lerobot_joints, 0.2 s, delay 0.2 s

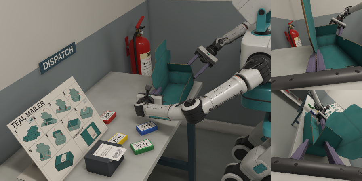R joints 79 72 -99 126 -60 12 -85, 443 -84 881, 40 84 -37, 81 -13 57, 63. L joints 62 46 -79 66 -15 64 -104, 555 115 856, 9 -99 -13, -100 -9 0, 3. Torso joints 255. Base. Camera -100 1562 1698, 43 -78 -47, -89 -44 -9
{"right_j1.pos": 78.9, "right_j2.pos": 71.9, "right_j3.pos": -99.1, "right_j4.pos": 125.8, "right_j5.pos": -60.4, "right_j6.pos": 11.7, "right_j7.pos": -85.0, "right_grip.pos": 49, "left_j1.pos": 62.3, "left_j2.pos": 45.8, "left_j3.pos": -78.6, "left_j4.pos": 65.8, "left_j5.pos": -14.8, "left_j6.pos": 64.0, "left_j7.pos": -104.1, "left_grip.pos": 2, "t1.pos": 255.1, "forward.pos": 0.0, "left.pos": 0.0, "turn_left.pos": 0.0}

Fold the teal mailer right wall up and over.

{"right_j1.pos": 84.2, "right_j2.pos": 65.9, "right_j3.pos": -97.9, "right_j4.pos": 120.4, "right_j5.pos": -61.0, "right_j6.pos": 24.7, "right_j7.pos": -81.3, "right_grip.pos": 49, "left_j1.pos": 63.3, "left_j2.pos": 46.3, "left_j3.pos": -79.7, "left_j4.pos": 67.0, "left_j5.pos": -16.6, "left_j6.pos": 62.3, "left_j7.pos": -102.7, "left_grip.pos": 0, "t1.pos": 255.0, "forward.pos": 0.0, "left.pos": 0.0, "turn_left.pos": 0.0}
